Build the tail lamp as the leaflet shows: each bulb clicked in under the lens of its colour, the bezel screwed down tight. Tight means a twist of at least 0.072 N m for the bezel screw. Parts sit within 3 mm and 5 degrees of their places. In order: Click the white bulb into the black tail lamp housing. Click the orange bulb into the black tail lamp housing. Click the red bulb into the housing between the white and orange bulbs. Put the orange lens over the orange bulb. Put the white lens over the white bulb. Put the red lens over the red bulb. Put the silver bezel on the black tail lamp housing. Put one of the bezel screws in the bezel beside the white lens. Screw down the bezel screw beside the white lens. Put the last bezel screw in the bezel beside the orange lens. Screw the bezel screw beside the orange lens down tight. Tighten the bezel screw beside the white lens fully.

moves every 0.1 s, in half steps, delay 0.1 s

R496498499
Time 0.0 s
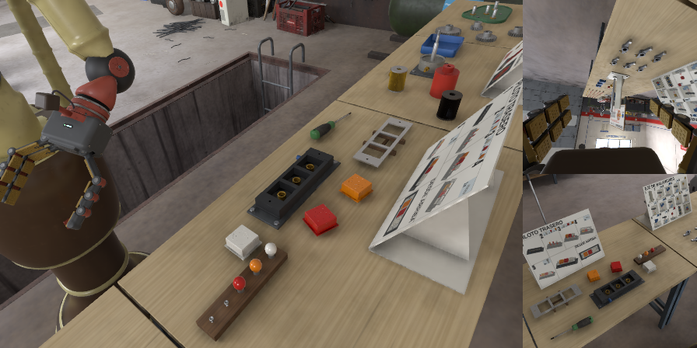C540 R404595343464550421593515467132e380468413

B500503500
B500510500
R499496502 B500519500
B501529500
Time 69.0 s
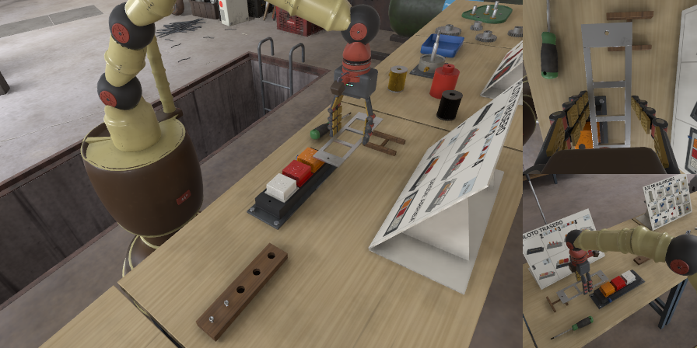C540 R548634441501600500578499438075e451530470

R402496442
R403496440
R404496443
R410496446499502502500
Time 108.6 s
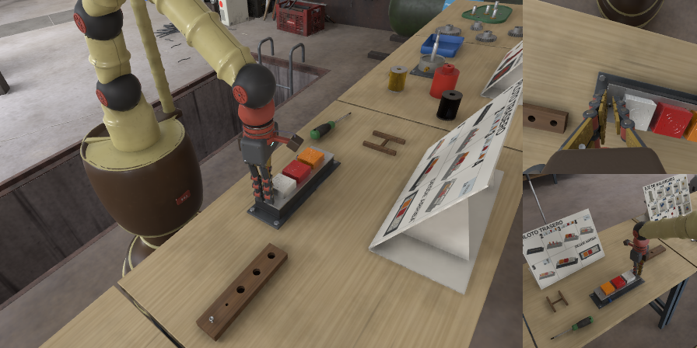C540 R493643398501600499542500591012e422520457

R499498496500420500500
R498498493500392500500
R498498493500386500500
R498498493498384499500
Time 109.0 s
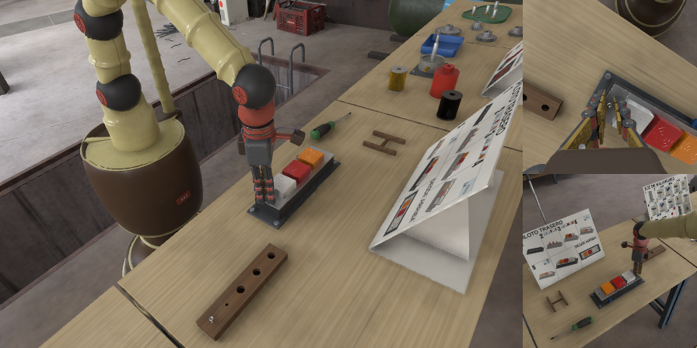C540 R493643397500600500501500600013e423521456

R500498494498384499494
R500498494498386499500
R502498494500390500500
R501498496500422500500
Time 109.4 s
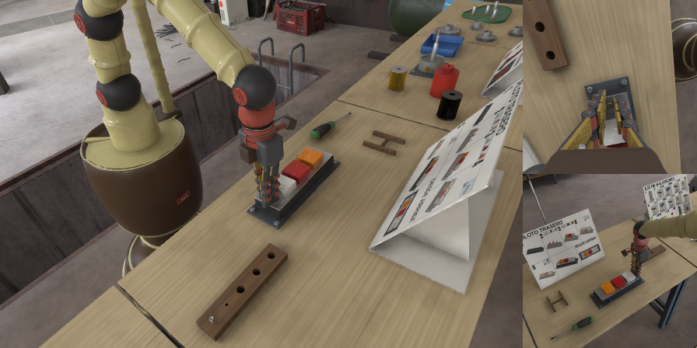C540 R494643396501600500428501569013e423521456

hold
R495498503500528500500
R493498504500580500500
R492498506500608500497
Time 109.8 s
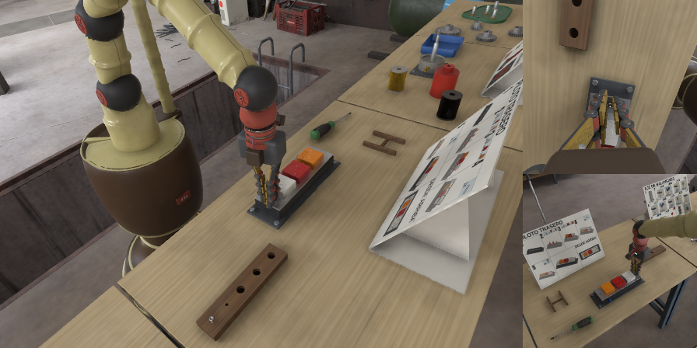C540 R494643396501600500412501548008e423521456

R492498506502616501500
R494498507502616499500
R496498507501614498505
R496496507500614500500
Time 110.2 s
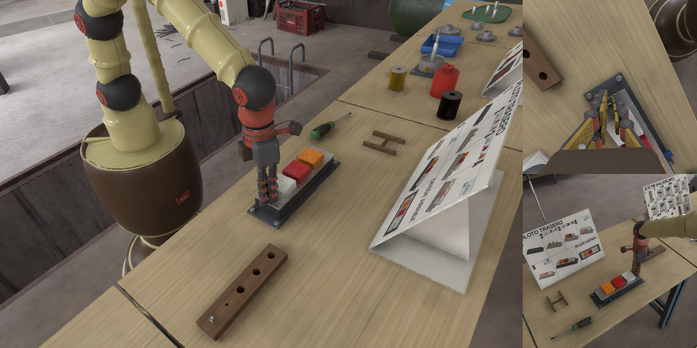C540 R493643397501600500472500596008e423521456

R498496508502612501500
R499496504502578501500
R498498501501536498500
hold
